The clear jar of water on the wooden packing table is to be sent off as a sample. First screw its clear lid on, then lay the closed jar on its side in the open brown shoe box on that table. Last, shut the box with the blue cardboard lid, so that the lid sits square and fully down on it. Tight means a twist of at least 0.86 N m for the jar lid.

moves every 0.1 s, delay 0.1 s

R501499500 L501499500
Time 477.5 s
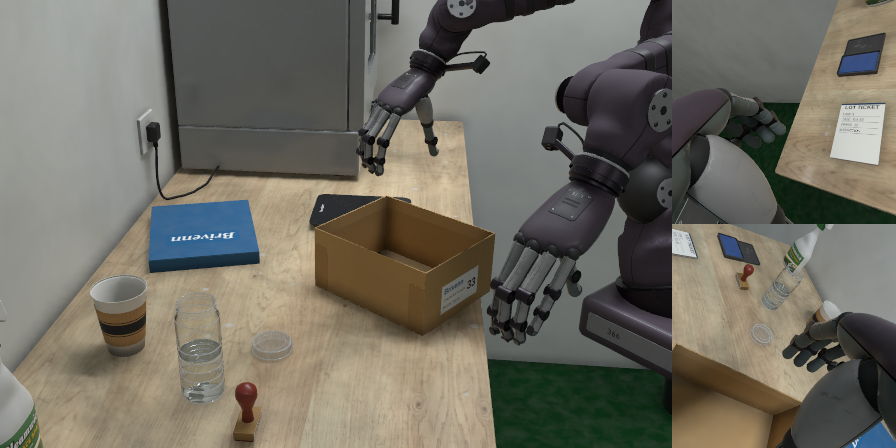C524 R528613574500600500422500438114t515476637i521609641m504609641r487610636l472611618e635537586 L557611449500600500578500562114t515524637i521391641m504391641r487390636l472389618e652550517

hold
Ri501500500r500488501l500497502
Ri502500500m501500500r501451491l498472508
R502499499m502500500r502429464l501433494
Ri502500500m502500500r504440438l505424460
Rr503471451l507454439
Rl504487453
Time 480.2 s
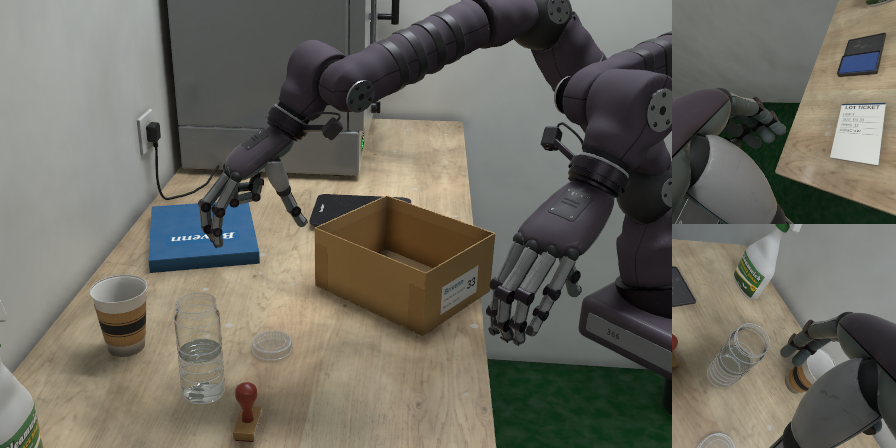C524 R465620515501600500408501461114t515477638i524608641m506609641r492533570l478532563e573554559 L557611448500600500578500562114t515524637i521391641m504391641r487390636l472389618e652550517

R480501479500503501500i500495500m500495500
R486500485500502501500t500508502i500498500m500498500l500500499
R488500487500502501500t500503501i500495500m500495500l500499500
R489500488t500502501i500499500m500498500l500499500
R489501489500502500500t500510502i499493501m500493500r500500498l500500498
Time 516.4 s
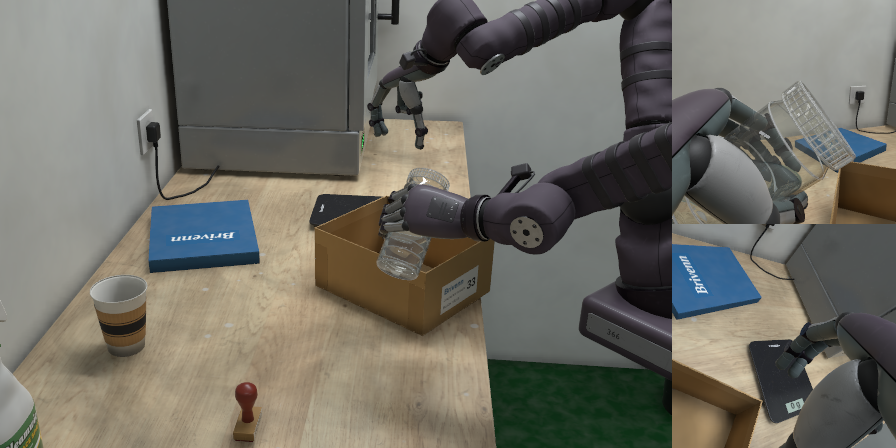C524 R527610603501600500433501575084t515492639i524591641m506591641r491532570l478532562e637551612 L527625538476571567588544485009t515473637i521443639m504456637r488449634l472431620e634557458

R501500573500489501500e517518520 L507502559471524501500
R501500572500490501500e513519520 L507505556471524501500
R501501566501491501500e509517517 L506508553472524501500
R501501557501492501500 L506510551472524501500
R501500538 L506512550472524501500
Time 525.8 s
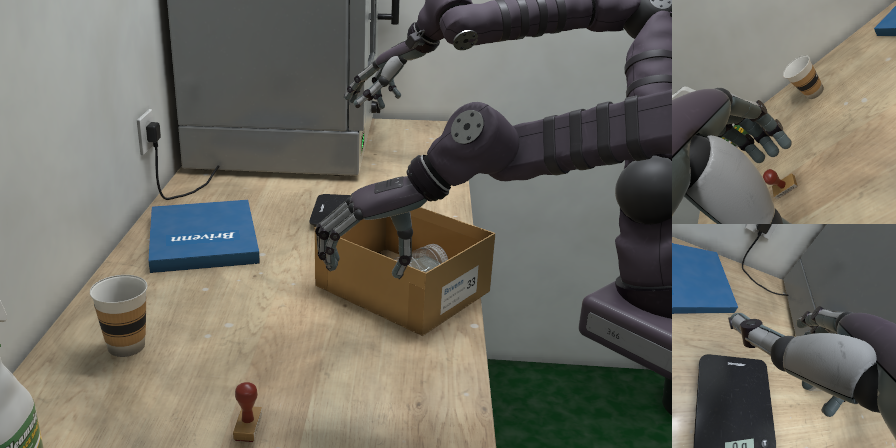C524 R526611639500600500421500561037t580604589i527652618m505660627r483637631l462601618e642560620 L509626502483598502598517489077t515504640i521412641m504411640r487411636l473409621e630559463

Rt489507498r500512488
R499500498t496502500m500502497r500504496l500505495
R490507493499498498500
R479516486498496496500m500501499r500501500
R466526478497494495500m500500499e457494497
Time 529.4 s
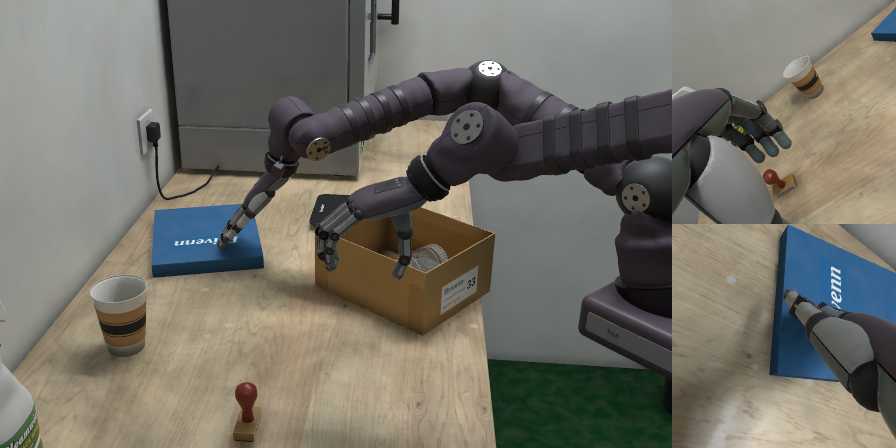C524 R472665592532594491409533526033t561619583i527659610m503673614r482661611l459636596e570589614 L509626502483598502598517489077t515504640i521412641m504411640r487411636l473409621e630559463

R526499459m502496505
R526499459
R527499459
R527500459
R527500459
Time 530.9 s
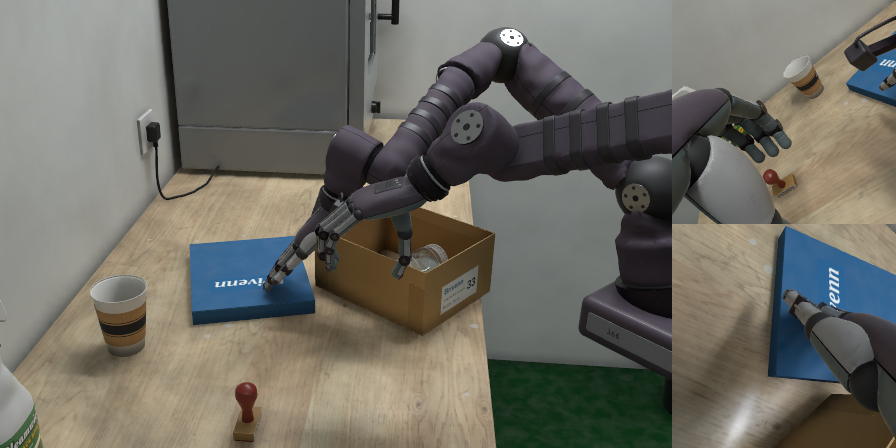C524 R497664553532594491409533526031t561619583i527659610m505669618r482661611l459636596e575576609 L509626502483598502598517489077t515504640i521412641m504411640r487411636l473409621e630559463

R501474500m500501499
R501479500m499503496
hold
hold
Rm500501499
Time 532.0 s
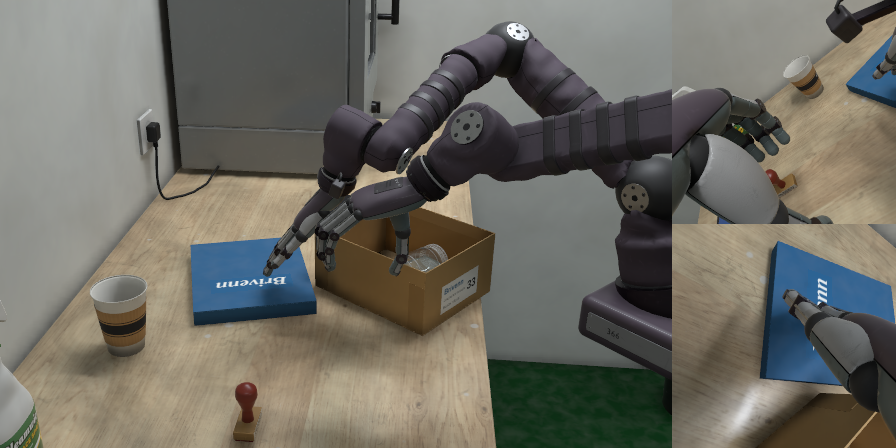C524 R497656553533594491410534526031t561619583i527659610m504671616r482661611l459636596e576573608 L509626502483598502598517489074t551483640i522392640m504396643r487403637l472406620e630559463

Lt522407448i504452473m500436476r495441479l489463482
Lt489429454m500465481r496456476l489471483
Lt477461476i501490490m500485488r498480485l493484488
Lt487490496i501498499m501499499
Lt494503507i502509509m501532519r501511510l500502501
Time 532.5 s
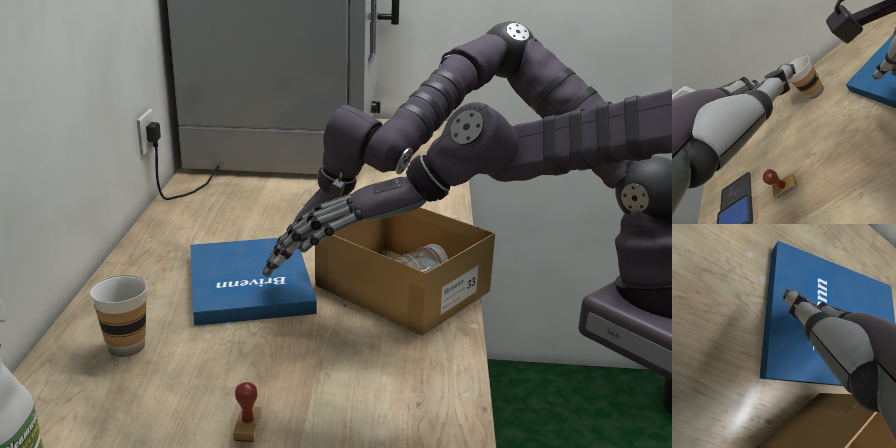C524 R497656553533594491410534526031t561619583i527659610m504671616r482661611l459636596e576573608 L509626502483598502598517489031t567385584i527343612m504335621r482341613l460369602e630559463

Lt490513516i503519517m501600516r504563527l503530517
Lt480519518i502532523m501629466r508618499l511582508
Lt471521513i502525516m501594430r508612439l517596467
Lt479514506m501535437r503561426l515564439
Lt488504500i500509505r501512453l508519448
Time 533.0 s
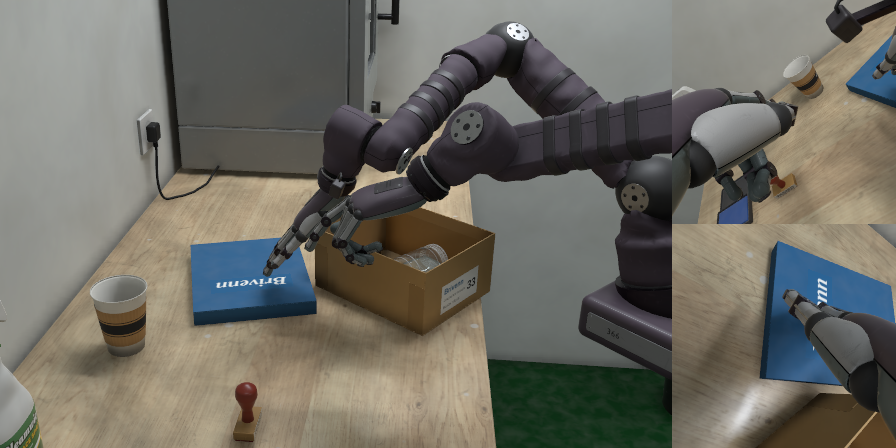C524 R497656553533594491410534526031t561619583i527659610m504671616r482661611l459636596e576573608 L509626502483598502598517489000t536409605i530377637m506470578r491473576l477471578e630559463

Lt499503501i499506503m500500492r501500490l502499479
Lm500499494r500500494l501499494
R498497506497503500500 L498505503501501501500t501503500
R491494516493508499500 L492514509501503503500m500499497l500500499
R483491529488514499500 L485527516502506505500e483517506
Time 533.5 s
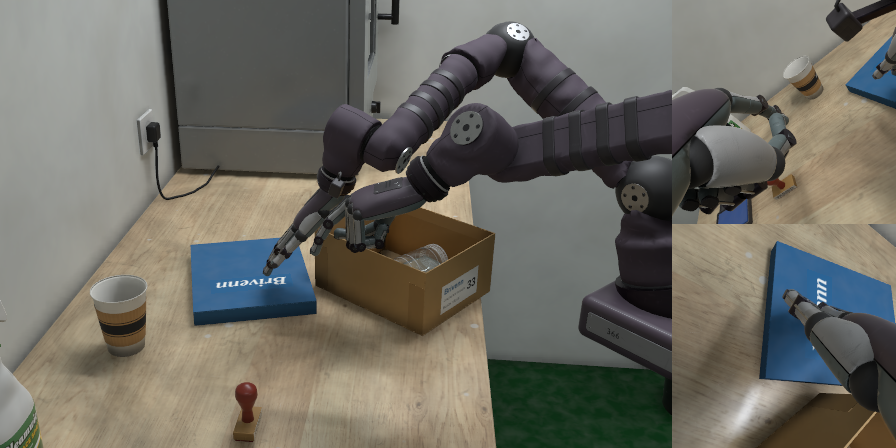C524 R496656554533594488410535528031t561619583i527659610m504670616r482661611l459636596e577573609 L508627503482598503598518488000t535412605i529383640m506469568r491471562l479470556e629560464

R477488539484519498500 L478536523502509508500e478522511
R474486544482522499500 L474542525503510509500e475526514
R473486545482523498500 L474543526503511509500e472533509
R474486545482524499500 L475544527503511509500e469547493
R474487546481524498500 L475546528503511509500
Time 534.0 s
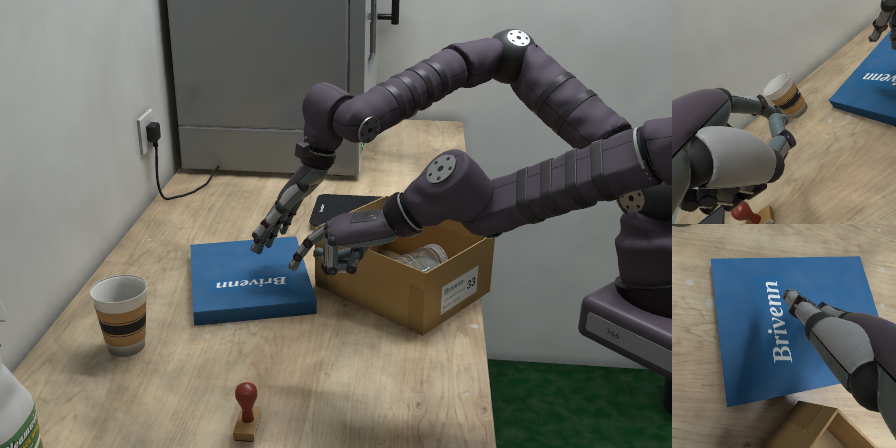C524 R485651569527586458422546543031t561619583i527659610m504670616r482661611l459636596e579579616 L497643513472596508593529476000t535412605i529383640m506469567r491471561l479470556e620571467

R473486547481525498500 L473546527504511509500
R473486547480525498500 L472545528505511510500
R473488547480525498500 L471545527505511510500
R474491547480525499500 L471546526504511511500
R475495545481524499500 L472545524504510510500
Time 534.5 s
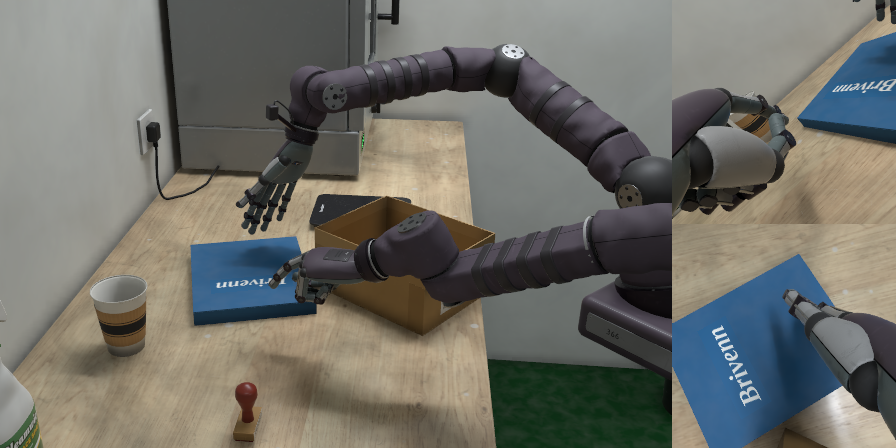C524 R472645587509570429440561552031t561619583i527659610m504670616r482661611l459636596e579587621 L485662525463591518584541463000t535412605i529383640m506469567r491471561l479470556e607601462

R478500540483522499500 L474542522504509509500
R482504532486517499500 L480534517503507508500
R489504520491511499500 L488521510
L495509504
hold
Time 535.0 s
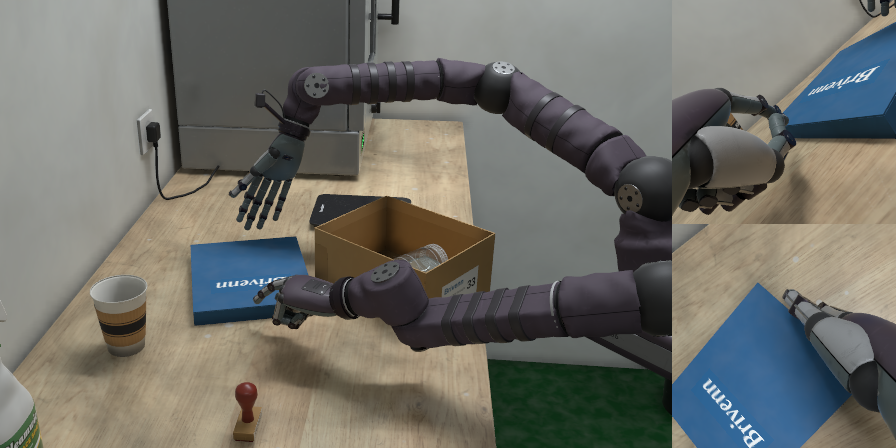C524 R464646598493556417453571552031t561619583i527659610m504670616r482661611l459636596e576595622 L477674532457587524576549457000t535412605i529383640m506469567r491471561l479470556e604623470

R502498500
hold
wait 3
R501497499
L503498499
hold
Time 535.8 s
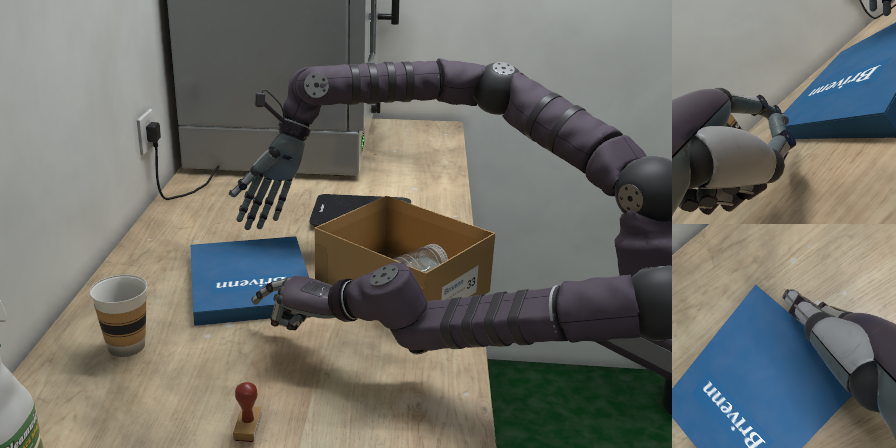C524 R464646598493556417453571552031t561619583i527659610m504670616r482661611l459636596e576595622 L476674532456587524576550458000t535412605i529383640m506469567r491471561l479470556e604623470

R502498499
hold
hold
R501505500 L501505501
R500512499 L500512501
R501518499 L500517502
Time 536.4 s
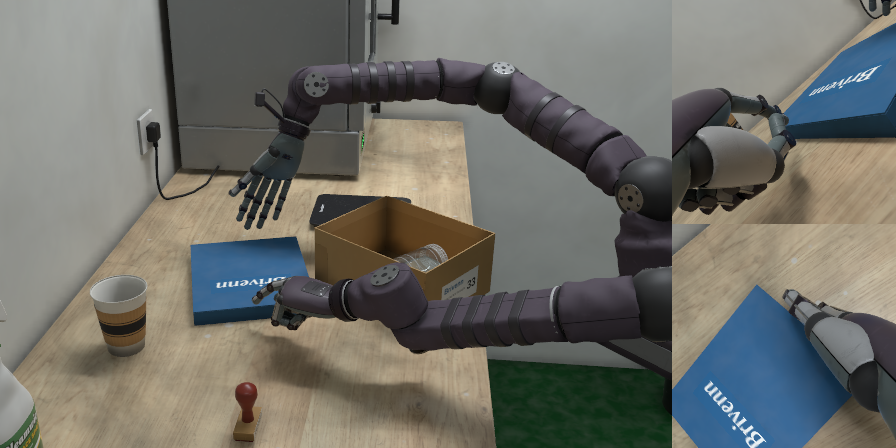C524 R464646598493556417453571552031t561619583i527659610m504670616r482661611l459636596e576595622 L477675532456587524576550458000t535412605i529383640m506469567r491471561l479470556e604625470

R501519498 L501518502
R502516496 L502516503
R503512495 L502512504
R503507494 L501508506
R503503493 L500503507
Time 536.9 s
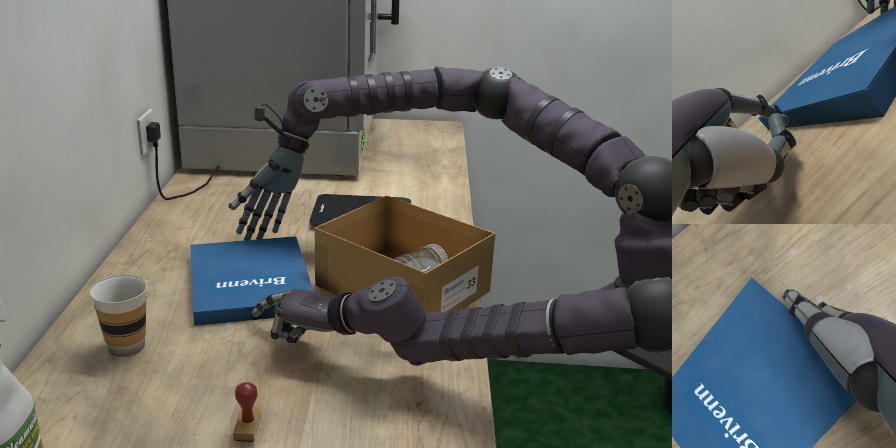C524 R464653597493556417453571552031t561619583i527659610m504670616r482661611l459636596e576597623 L476682534457587524576550458000t535412605i529383640m506469567r491471561l479470556e604630473

R503500492 L501501508
R503499492 L500499507
R503498494 L501498506
R503499494r500501499 L501499505
Rr500499501 L502499504i502499500
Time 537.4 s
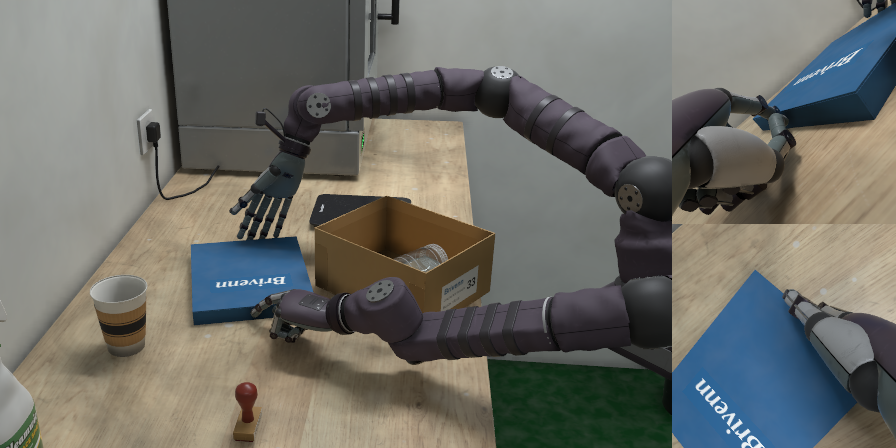C524 R465654594493556418453571553032t561619583i527659610m504672615r482662610l459637596e577596623 L475682536456587524576550458000t535412605i528384640m506469567r491471561l479470556e604631477

hold
Rm500498503 Li503498499
Rr500499501 Li504497499
Rm500497504r500498501
Rm500498503r501498502l500499500 Li504496499
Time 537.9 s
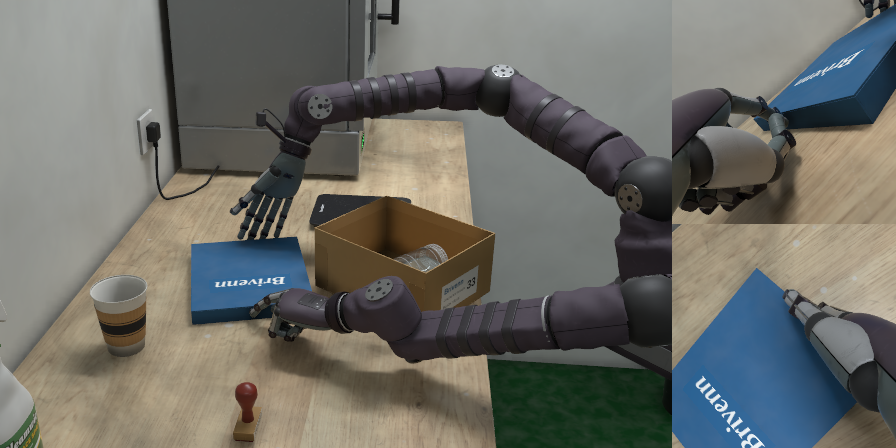C524 R465654594492557418454571553033t561619583i527659610m504673614r481663609l459637595e577596623 L475682536456587524576550458000t535412605i528384641m506469567r491471561l479470556e604631478

R501493498r501497503 L504495503i504496498
R501485497m500499501 L504486503
R501471497m500496504 L504472503i505496498
R502457497r501497504e499490495 L504457502
R502444496m501496505r501497504l500500501 L505445502
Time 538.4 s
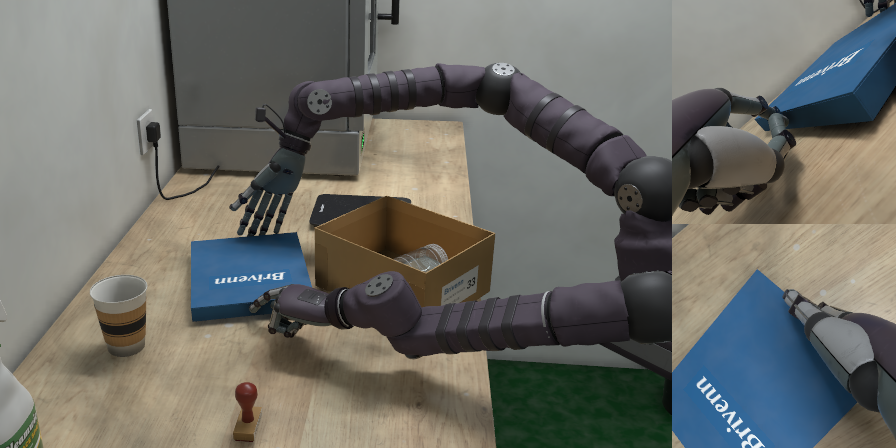C524 R465649594492557418454571554032t561619583i527659610m504672616r482662610l459636595e577593622 L475678536456587524576550459000t535412605i529384641m506469567r491471561l479470556e603625476

R502436496m501498502r501497503 L505437503i505495498
R504434496498498500500m501498501r501498502 L508435503500502500500
R508435496498497500500m501498501 L514436503i505495498
R518442495498494500500m501498501r501498503 L527443502501503498500i505494498
R530452495498490500500m501499499 L545453501502504497500
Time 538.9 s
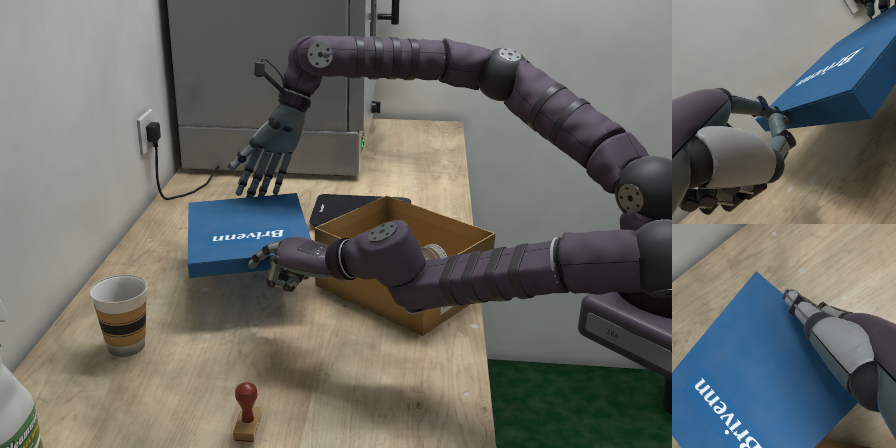C524 R466625595493557418454570554031t561619583i527659610m504671617r482661611l459636596e578584618 L476654536456586524576550459000t535412605i529384641m506469567r491471561l479470556e605603473

R542465495498486500500m501500497r501498502 L563466501502505495500i506494497e522455446
R551478495498484500500m501501496 L576479502503506495500i506494497e526466438
R555489496498482500500m501502495r500498502 L583489504503507495500e528473441
R557496496498482500500m501500497 L586497504503507494500i504496498e528483444
R558501496498482500500m500496503 L586501505503507494500e528490448
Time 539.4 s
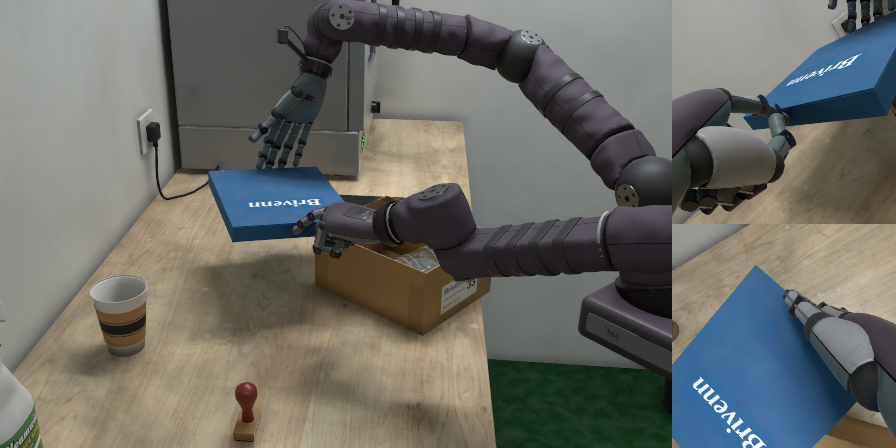C524 R483615594507558419445570545033t561619583i527659610m505673611r481664608l459636596e590578623 L501643536462587530576548457000t535412605i531381640m506469567r491471561l479470556e615591448

R559504495498482500500m500499502r501495507 L586504505503507493500i503497498e527499451
R559505495498482499500m500499503r502494507 L586505505504507493500i502496498e526502456
R559505494498481499500r502494508e533506518 L585505506504506494500e526502460
R559504494498481499500m500498503r502495506 L584504506504506494500e525506464
R559502493498481499500m500498503r502495506 L583502507503506494500i501494498e525506467
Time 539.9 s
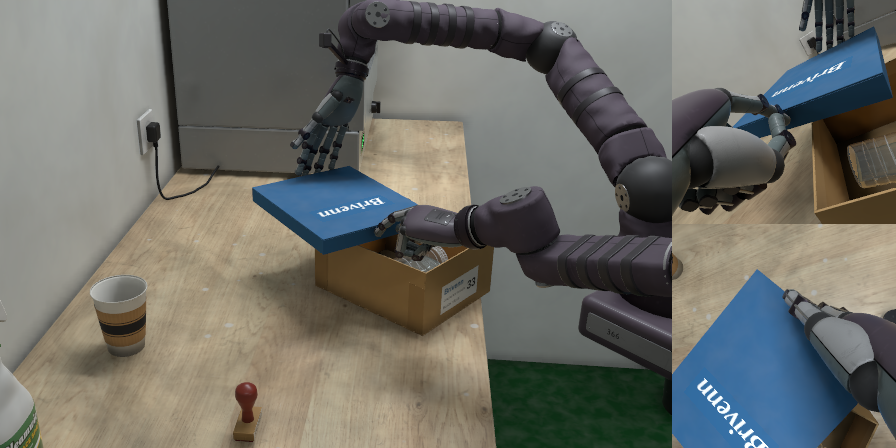C524 R506617593526558422436570531033t561619583i527659610m505673612r481664608l459636596e605577630 L535645538471588537577545454000t535412605i531383640m506469567r491471561l479470556e626593428

R557501493498482499500m500497504r502493508 L579501507503506494500e523504473
R552500492498484499500r502493508 L571500507503506494500
R541500494498487499500m500499502r501495505 L555499506i502491496
R526499495r501495504 L534499504501503497500i502489496
hold
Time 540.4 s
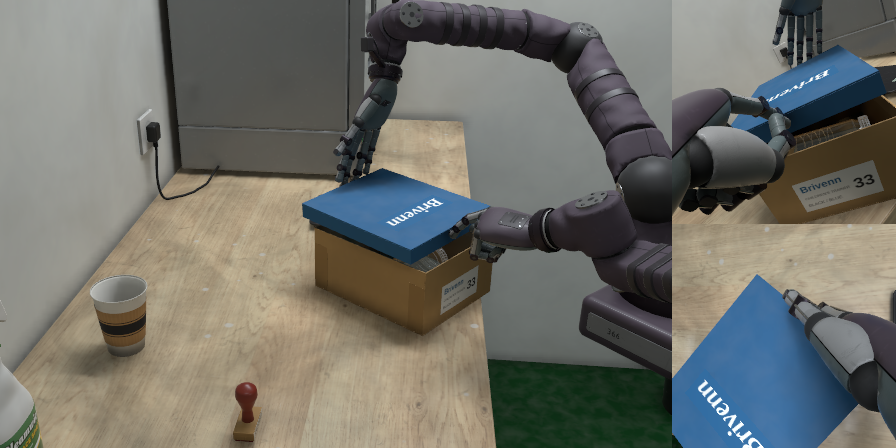C524 R526617592540558429431570517031t561619583i527659610m505670616r482660612l459636596e616578634 L563645540479588543577542452000t535412605i530387641m506469567r491471561l479470556e634596419

Rr502496503 Li502489496
Rr502497502 Li502488495
Rr502498500 Li502487495
R504499495r502500499 L501500501i503487495
R505499491499498501500r502500498 L501505498501500502500i503488495e498520494
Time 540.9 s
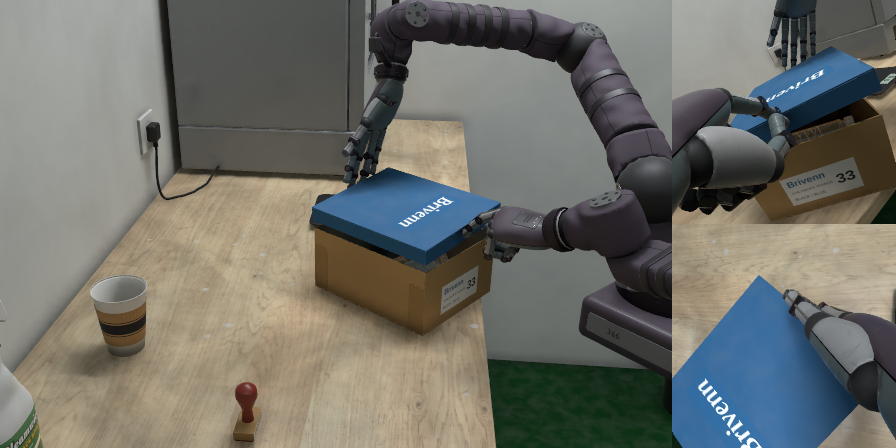C524 R528617592542558430430570516032t561619583i527659610m504672615r481662610l459637596e617578634 L565645540480588543577541451000t535412605i529382640m506469567r491471561l479470556e634595419

R506500486500497504500m500498503r502498501 L501511495502499504500e498541488
R506503485501497504500r502498501 L501516493503499505500e499553486
R505506487501498503500m500496505r502497502 L501517495e498552491
R504508492501499501500m500495506r502496503 L501516499502500502500i502493497
R503508496r501496505l499499500 L501513502i502494497
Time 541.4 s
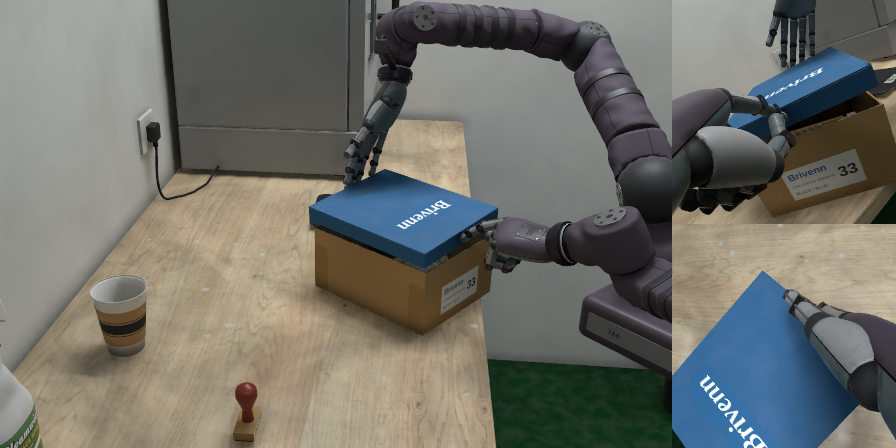C524 R528619589540562432427566516034t561619583i527659610m504675612r482664605l459637596e619577634 L565650538476586545575546453000t535412605i530379639m506469567r491471561l479470556e634613414

R503506499500499499500m501493508r501495506 L501508503e496525500
R503503501m501493509 L501504505i502494497
R503501502m501492509r501495506 L501501506i501495497
R503500503r501495507 L501500507500500500500e493514506
R503501504m501492508r501495507l500501500 L500500507i501494497e493510506
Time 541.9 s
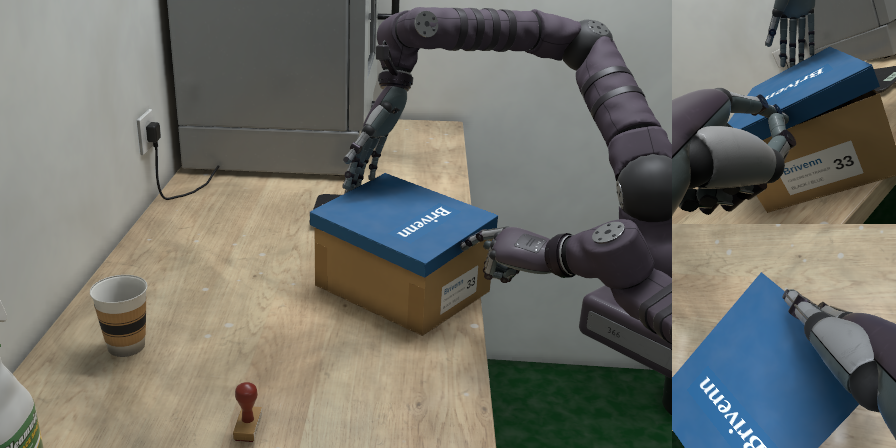C524 R528621589540563433426565517032t561619583i527659610m504672615r482662608l458635596e619577634 L565653539475585546575547454000t535412605i530383640m506469567r491471561l479470556e633621415

R503501504498499499500r501495507 L501500506i502494498
R503502503497499499500r501495507 L500499505498500500500
R503504502496499499500m501494506r501495507 L501499504497500500500
R503505502496499499500r501496505 L501499503496501500500i502491497
R503506501495499499500r501497504
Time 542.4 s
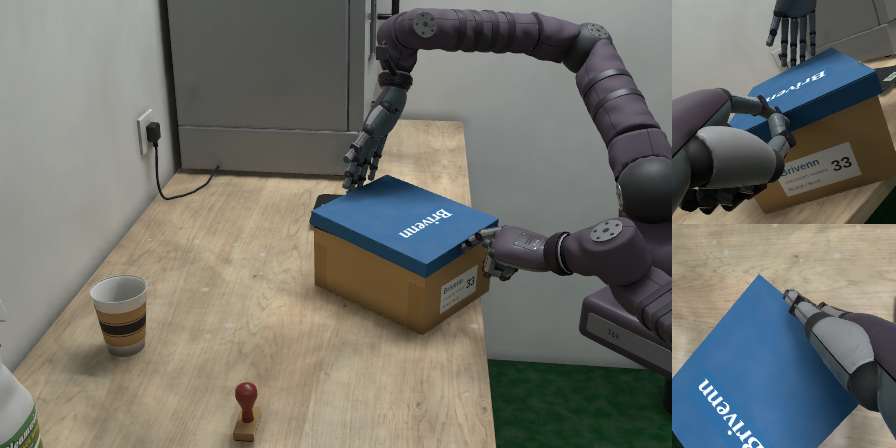C524 R528622591540562432426566516031t561619583i527659610m504670617r482661612l458636596e619579635 L565653541475586545575547454000t535412605i529386641m506469567r491471561l479470556e632622416

R504506501495499499500m501495506r501495505 L501500501496501500500i503489496
R504506500495499499500 Li503488496
R504507500495499499500m501495506r501493507 L500500501496500500500i503487495
R504508500495499499500m501495505r501497503 L500501501496500500500
R504508499495499499500m501495505 L500502501496500500500
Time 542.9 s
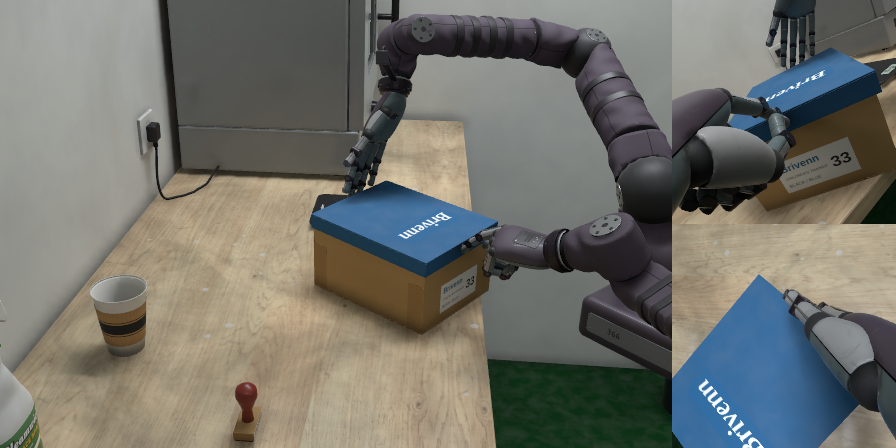C524 R528624593540559430426566514031t561619583i527659610m504670617r482661612l458636596e620582636 L565654541475587542575545451000t535412605i529385641m506469567r491471561l479470556e631618417

R504509499495499499500 L500503501496500500500i503487494
R504509498m501495505 L501505501
R504510497l500501499 L501507500
R503509496m501495506r500496504l500499500e497510504 L501508500i502489495
R503508496l500501499 L500508500
